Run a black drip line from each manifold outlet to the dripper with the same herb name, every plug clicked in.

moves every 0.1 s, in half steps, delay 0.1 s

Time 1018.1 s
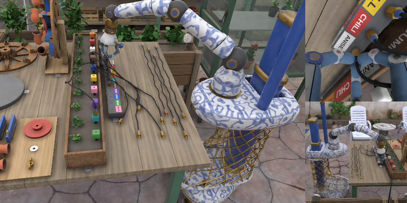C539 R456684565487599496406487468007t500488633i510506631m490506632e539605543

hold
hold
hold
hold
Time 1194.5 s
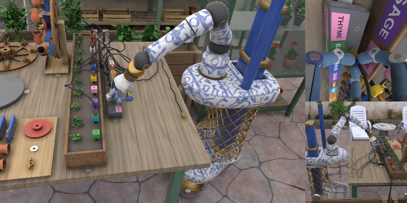C539 R473686479450587506414450512009t500489630i511506632m488506633e569588494

R500528500i479488482m522488481
R500534500
R500534500
R501538502
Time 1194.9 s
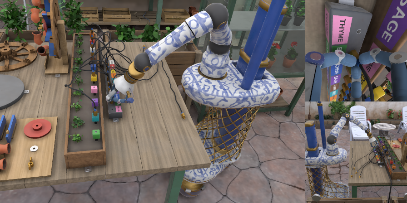C539 R473688479450586506415449512009t500491629i511508632m488508633e569589493

R501538502
hold
hold
R498518501i479485483m521485483
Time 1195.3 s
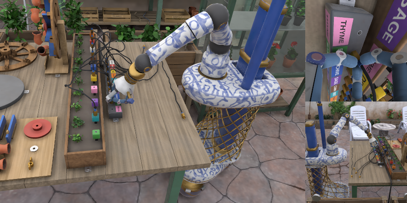C539 R473689478449586506415449512009t500493627i512509632m488510632e569589492

R498502501t500503499i485489489m516488489
R500496500t500493502i497496496m504496496
R500492500t500487504i505502500m495502500
R504488499t500487504i507504500m493503500
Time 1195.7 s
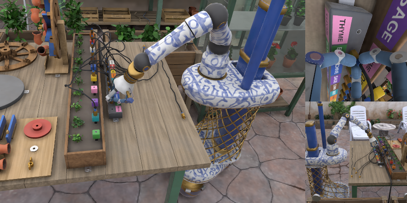C539 R473688479451587507414450512010t500489629i512507632m488507632e569589493

R512484499i507504501m493504501
R520480497t500498501i504502501
R526476495i501500500m499501500
R534466495
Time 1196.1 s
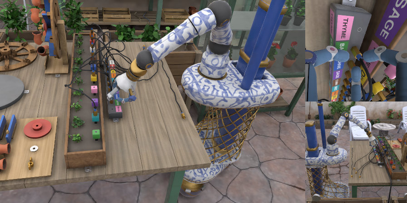C539 R477684478451587506414450511027t500479633i519511632m481511632e572586494

R539458496499502498500
R552450493492506496500
R564442495484514492500
R577432502476524485500
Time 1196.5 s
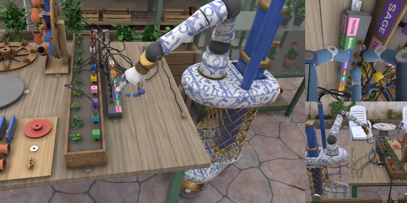C539 R487674477452588504414452516027t500479633i519510632m482511632e581579498

R587426512469534478500
R590424527464542472500
R588426544460548467500
R574438572461552462500
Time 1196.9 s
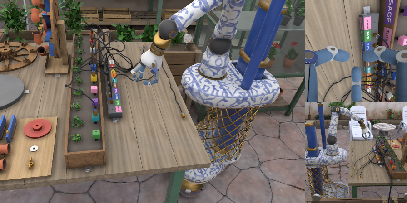C539 R506658481467594492416475549027t500479633i519510632m482511632e591566516

R557454600466554458500
R537468620470552457500
R523478628473548458500
R518484631476546458500e500506593
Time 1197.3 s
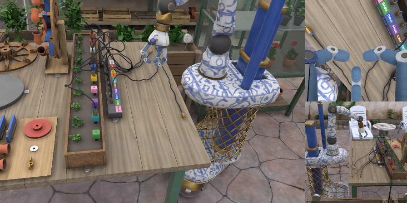C539 R517649503490597476440514579027t500479633i519510632m482511632e591559549

R518486627479546458500e502508573
R514486612481540464500
R512488589484532472500
R507494550492518483500
